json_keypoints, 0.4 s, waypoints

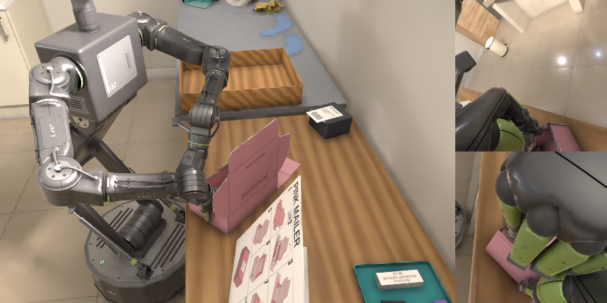R 496 -211 809, -1 -10 -99, 12 99 -10, 2, tips 20 43 125, 22 61 125, 4 58 123, -12 55 121, -28 58 109. L 436 -186 871, 18 6 -98, 23 97 10, 0, tips 11 -44 120, 23 -46 124, 3 -51 126, -12 -51 122, -27 -52 109. Base. Camera 855 -857 1639, -33 71 -62, 92 39 -3
{"right": {"points": [497.2, -198.7, 928.5, 494.8, -221.7, 810.3, 497.4, -200.4, 808.0], "thumb": [20.0, 42.6, 124.9], "index": [22.4, 60.7, 124.6], "middle": [3.7, 57.7, 123.1], "ring": [-12.1, 54.9, 121.0], "little": [-27.9, 57.8, 109.3]}, "left": {"points": [414.1, -193.8, 988.6, 438.4, -176.7, 871.9, 433.8, -196.1, 869.8], "thumb": [11.2, -44.3, 119.6], "index": [23.1, -46.0, 124.2], "middle": [3.3, -51.2, 126.3], "ring": [-12.4, -50.6, 121.6], "little": [-27.0, -52.5, 109.3]}, "base": [0.0, 0.0, 0.000]}

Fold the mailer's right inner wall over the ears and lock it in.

{"right": {"points": [495.6, -199.5, 919.4, 492.5, -223.4, 801.4, 494.9, -203.6, 799.1], "thumb": [20.6, 83.6, 100.0], "index": [20.1, 39.8, 115.8], "middle": [4.2, 49.8, 120.5], "ring": [-11.7, 51.3, 119.5], "little": [-28.0, 57.7, 109.3]}, "left": {"points": [415.2, -193.7, 981.6, 439.6, -176.6, 864.9, 435.0, -196.0, 862.8], "thumb": [11.3, -43.3, 119.9], "index": [24.6, -50.7, 125.5], "middle": [3.1, -50.1, 125.7], "ring": [-12.4, -51.5, 121.6], "little": [-27.6, -53.9, 109.5]}}
